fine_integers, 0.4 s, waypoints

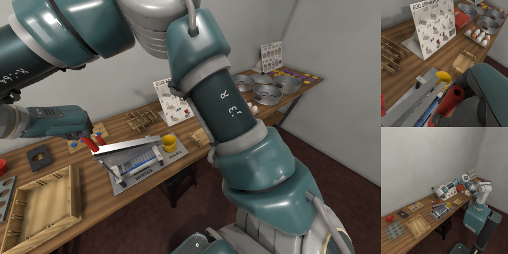R 493 67 358, 29 5 -96, 24 -97 3, 5, tips 16 32 124, 16 59 125, 7 45 63, -10 43 56, -22 42 51. Base. Head -35 45. Camera 120 -46 626, 58 -41 -71, -57 -82 0
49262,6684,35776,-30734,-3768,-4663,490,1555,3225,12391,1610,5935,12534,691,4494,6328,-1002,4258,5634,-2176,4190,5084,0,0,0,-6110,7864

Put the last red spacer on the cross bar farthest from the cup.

49358,6748,33594,-30710,-3792,-4693,0,1655,3825,12191,1710,5235,12334,694,4495,6359,-1018,4275,5675,-2159,4153,5116,-2,-2,0,-6104,7864
